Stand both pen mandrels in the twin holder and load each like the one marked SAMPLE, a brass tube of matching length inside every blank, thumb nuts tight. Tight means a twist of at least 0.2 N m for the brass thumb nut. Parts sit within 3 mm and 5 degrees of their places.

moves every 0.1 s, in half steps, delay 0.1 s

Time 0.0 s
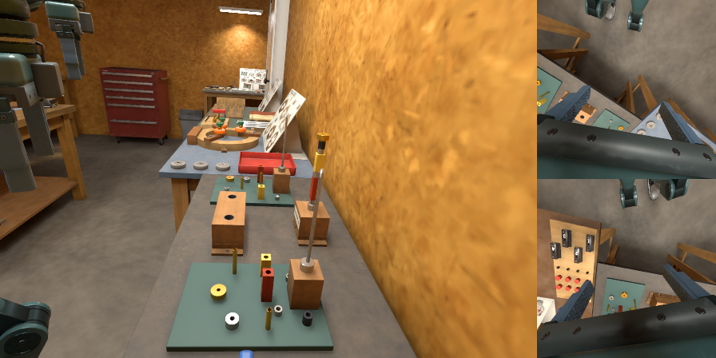C524 R430536329500600500454500589110e432492255 L396516409499600500454500589110e338472455

hold
B502502498
B507506492
B514512484
B521517476
B528522469
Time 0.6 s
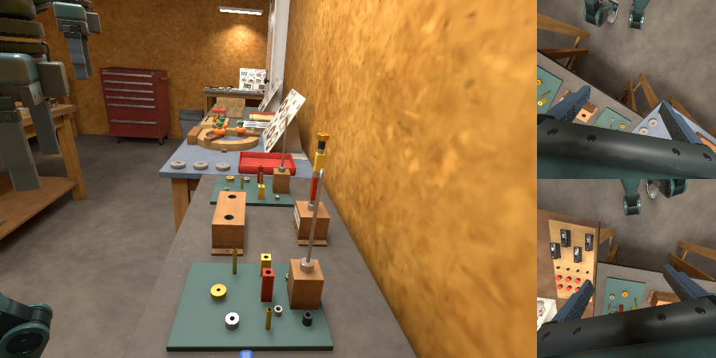C524 R432535331500600500458500591110e431492257 L402516412499600500458500591110e346472461

B533527463
B538530458
B541532455
B542533453
B543534451
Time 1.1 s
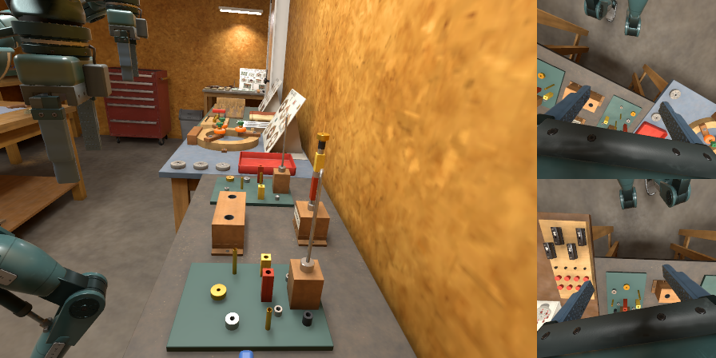C524 R442536338500600500473500596110e429492265 L425516422499600500473500596110e378472479

B543533452
B541532454
B538530458
B534527462
B528523468
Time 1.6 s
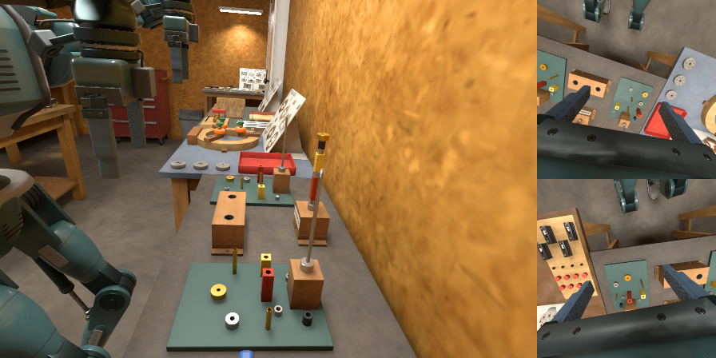C524 R453536343500600500490500599110e429492273 L451516429499600500489500599110e413472493

B522518474
B516513481
B509507490
hold
hold
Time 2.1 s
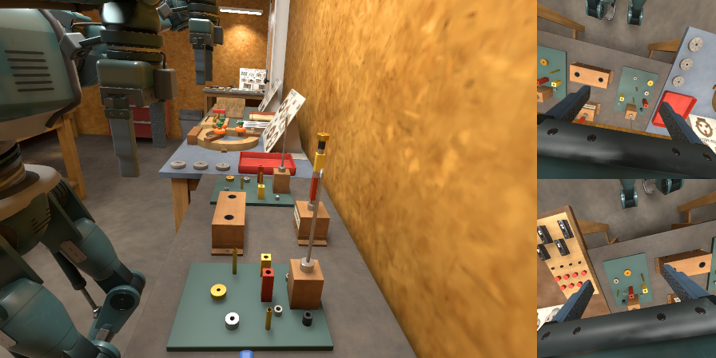C524 R458536344500600500496500600110e429492275 L460516430499600500495500600110e427472496

hold
hold
hold
R530516504499512490488 L525526512499506490488
R563530506499524482476 L550552527501512482476
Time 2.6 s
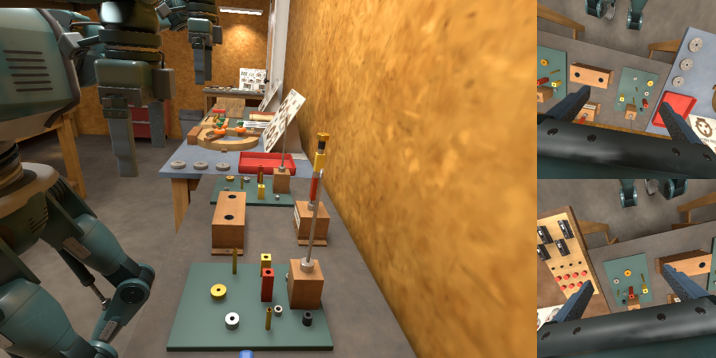C524 R460537344503600500499500600106e429492276 L462518431502600500497500600109e426473497

R575538507499530480500 L562566534501512478500
R575538507499530478478 L564564534500514476474
R573538507496530476500 L562564532498514476500
R575536507496530476484 L562564534498514476480
R575536507494530476500 L562564534498514476500e486534525
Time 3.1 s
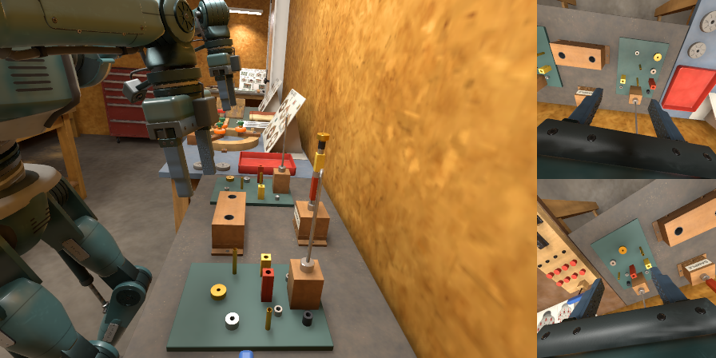C524 R480547345522597494526500596066e436496281 L479535440523597498510500600065e425484504

R573536507493530478485e533506538 L562564534496514476485e486534523
R573538507491530479500 L562564534496514476500
R575536509491530479486 L562564534496514476485
R573538509491530479500 L560564532494512476500
R573538507489530479487 L560562532494512476487
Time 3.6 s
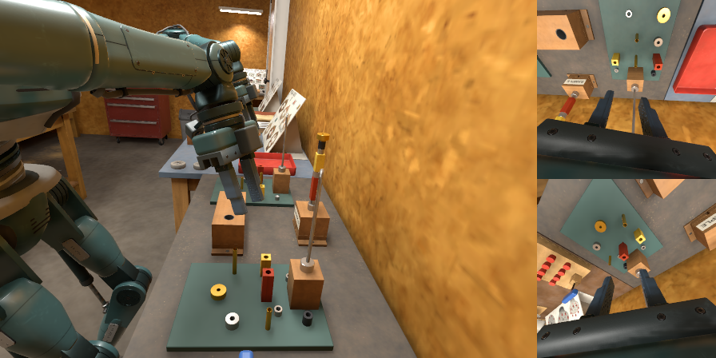C524 R499557347536591478552500585040e446499294 L495553448542590490522500597038e422494509

R571540505487530481500 L560564530494514476500
R568542503487530481495 L560564524495514478497
R556544494487528483500 L549556513493510480500
R541540487489522487500 L536544502495508484500
R521526491493512492500 L520524499
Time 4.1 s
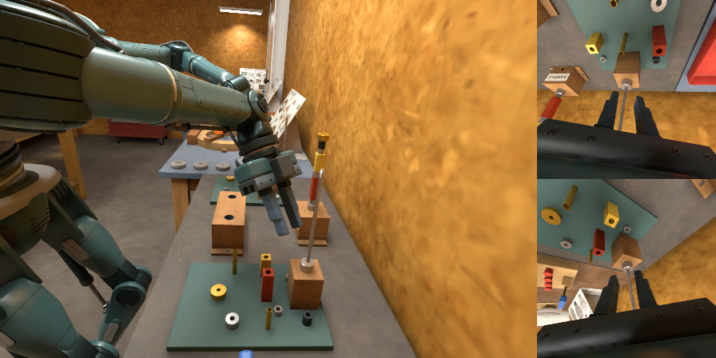C524 R515568347540581457572500569026e453506309 L509569453556581481533500595026e421504510

R508508495498504496500
R500500498
hold
R502502498500500500497 L504502498
R515514483500502500497 L517516491498502498500
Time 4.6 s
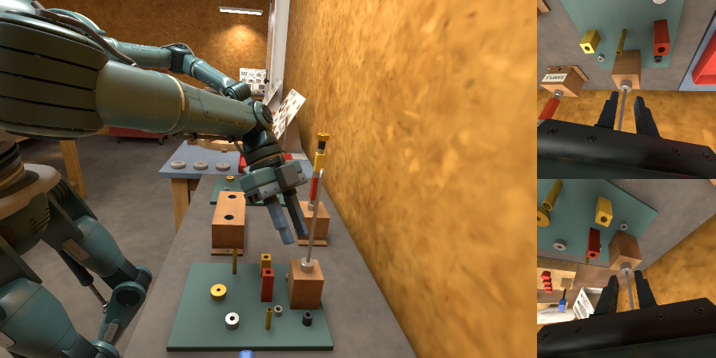C524 R516569346541580456573500568023e453507310 L510569453557580480533500594026e422505509

R528526466 L531528486
R526524466498502500500 L529526486
R517514479 L519514491
L510506497
hold
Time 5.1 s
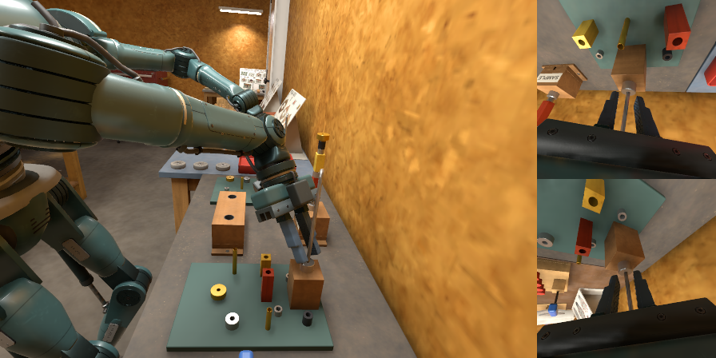C524 R521574340540579454574500567023e453509310 L516574451557580479534500594026e427508505

R500500500
R500500500500500500477 L500500500500502500474
R500500500
hold
hold
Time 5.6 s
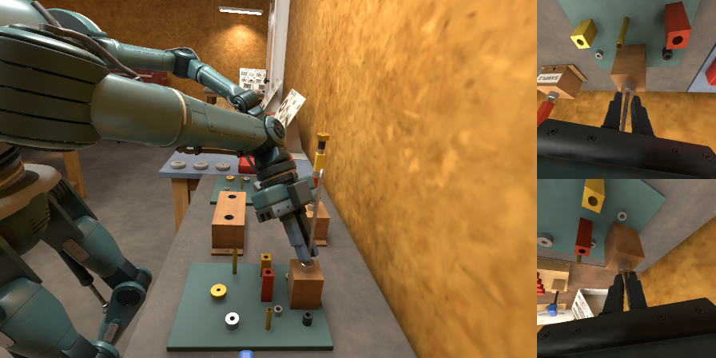C524 R521574340540579455574500567006e453509310 L516575451557579479535500594006e427508505

hold
hold
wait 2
R500486500 L500484500e498488502
R500466500 L498466500e500478502
R500442500 L498442498
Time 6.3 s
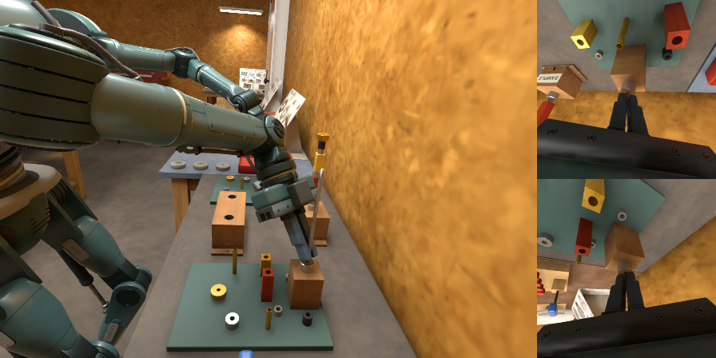C524 R522572340540579455574501567005e453507309 L516573451557580479535500594005e427505505

R500428500 L498426500
R500420500 L500420500
R500426500 L500426500
R500454500 L500454498
hold
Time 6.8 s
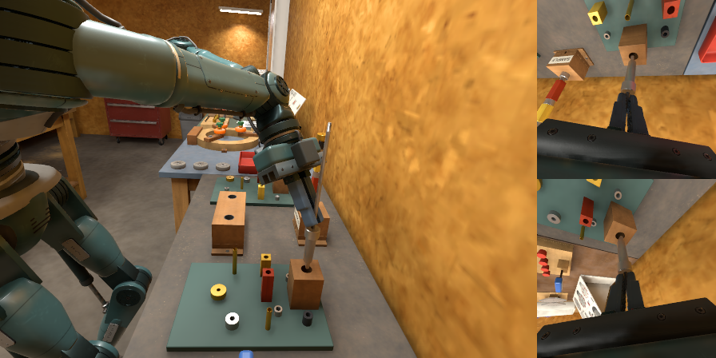C524 R521554340540580455574500567005e452499308 L516554450557580479535500594005e425498507

hold
hold
R487500513500484500500 L487500487
R474500528500468500500 L476500472
R466498532500462498500 L470500464
